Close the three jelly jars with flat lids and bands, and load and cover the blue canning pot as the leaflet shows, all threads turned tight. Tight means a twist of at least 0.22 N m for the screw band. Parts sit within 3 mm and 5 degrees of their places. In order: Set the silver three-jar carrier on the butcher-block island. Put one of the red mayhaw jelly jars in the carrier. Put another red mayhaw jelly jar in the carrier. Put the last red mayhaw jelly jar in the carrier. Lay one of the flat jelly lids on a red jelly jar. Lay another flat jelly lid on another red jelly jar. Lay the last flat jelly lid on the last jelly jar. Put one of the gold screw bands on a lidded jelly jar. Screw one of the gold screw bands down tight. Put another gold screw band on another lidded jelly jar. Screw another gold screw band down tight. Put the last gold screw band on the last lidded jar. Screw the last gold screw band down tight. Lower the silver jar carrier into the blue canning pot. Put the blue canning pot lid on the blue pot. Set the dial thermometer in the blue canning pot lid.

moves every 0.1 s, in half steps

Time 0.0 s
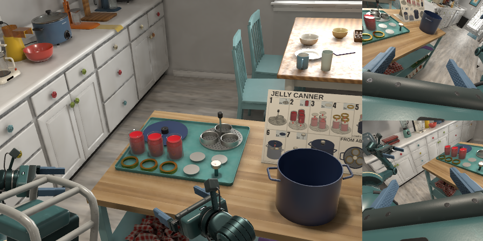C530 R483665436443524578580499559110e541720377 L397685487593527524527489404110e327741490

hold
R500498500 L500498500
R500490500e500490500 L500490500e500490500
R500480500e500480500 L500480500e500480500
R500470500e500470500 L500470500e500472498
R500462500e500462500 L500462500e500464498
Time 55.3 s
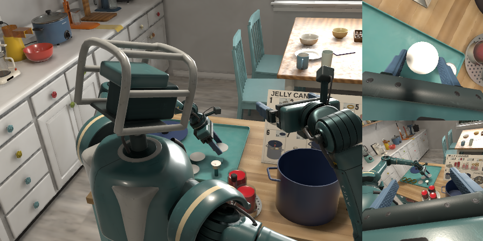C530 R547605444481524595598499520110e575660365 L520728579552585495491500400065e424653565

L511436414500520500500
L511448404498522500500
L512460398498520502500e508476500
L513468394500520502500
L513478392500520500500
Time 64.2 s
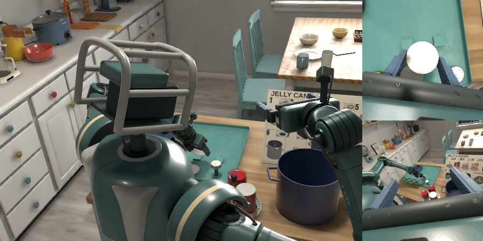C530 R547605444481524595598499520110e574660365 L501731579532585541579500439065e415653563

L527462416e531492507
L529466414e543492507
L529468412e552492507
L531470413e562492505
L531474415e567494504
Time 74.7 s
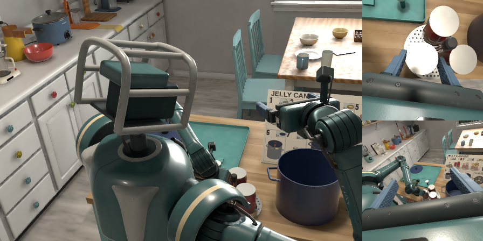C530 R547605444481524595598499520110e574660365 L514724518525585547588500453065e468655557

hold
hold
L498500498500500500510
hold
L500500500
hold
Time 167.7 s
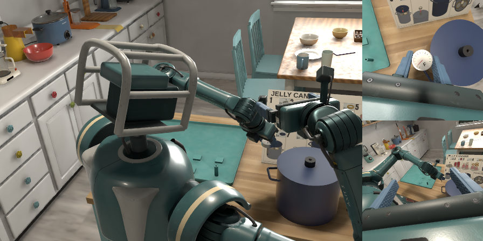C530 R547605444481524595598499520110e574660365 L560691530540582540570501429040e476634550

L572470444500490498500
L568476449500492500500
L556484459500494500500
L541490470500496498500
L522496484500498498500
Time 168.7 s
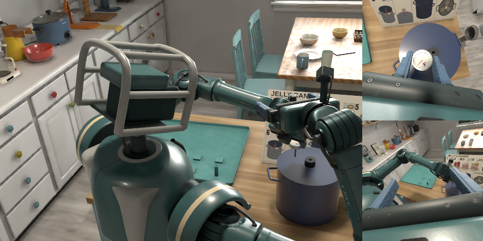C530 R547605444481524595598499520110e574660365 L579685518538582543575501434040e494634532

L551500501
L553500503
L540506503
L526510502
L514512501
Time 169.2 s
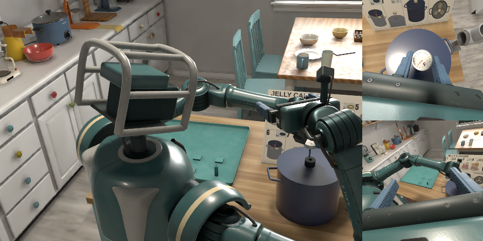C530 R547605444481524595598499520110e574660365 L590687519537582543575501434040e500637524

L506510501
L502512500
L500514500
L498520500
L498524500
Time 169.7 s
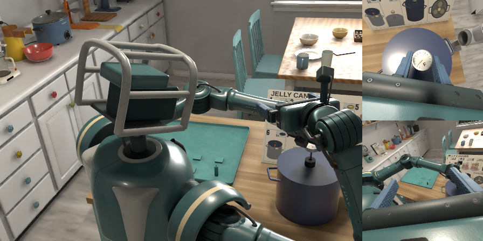C530 R547605444481524595598499520110e574660365 L591690519538582543575500434040e501639523

L500530500
L500534500
L500534500
L500528500
L500520500
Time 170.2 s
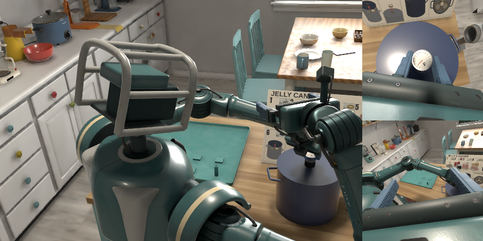C530 R547605444481524595598499520110e574660365 L591699519538582543575500434040e501644524

L500516500
hold
hold
hold
L500504500500500502518
hold
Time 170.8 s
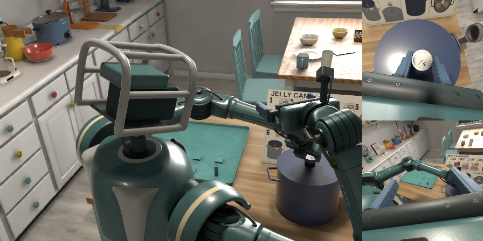C530 R547605444481524595598499520110e574660365 L591701518537582543575501434043e501645523

hold
hold
hold
hold
L498488498
L495470495
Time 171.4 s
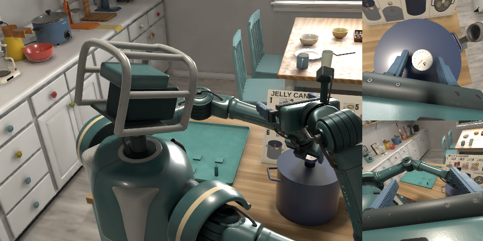C530 R547605444481524595598499520110e574660365 L591700518537582543575501434058e501644523

L485452484
L472442469
L462440457e487448505
L456444449e487452503
L454454447
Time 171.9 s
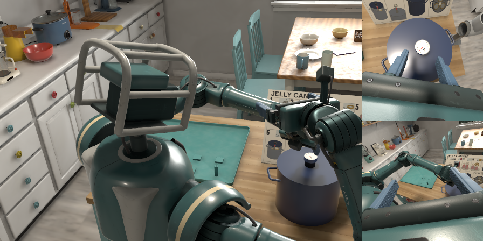C530 R547605444481524595598499520110e574660365 L583685510537582543575501434058e498634525

L454462447
L462470457
L470476467
L482486480
L492496492
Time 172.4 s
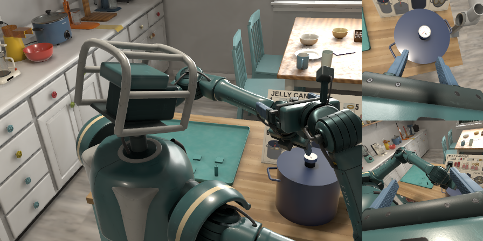C530 R547605444481524595598499520110e574660365 L574678499537582543575501434058e497628525

hold
hold
hold
hold
hold
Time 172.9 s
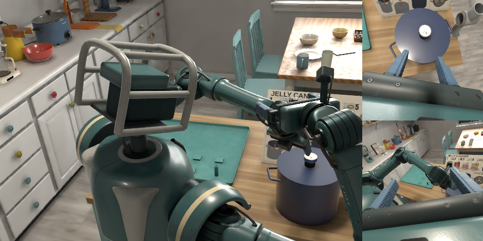C530 R547605444481524595598499520110e574660365 L573678499537582543575501434058e497628525

hold
hold
hold
hold
hold
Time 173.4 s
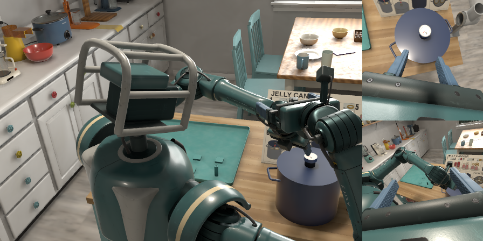C530 R547605444481524595598499520110e574660365 L573678499537582543575501434058e497628525

done
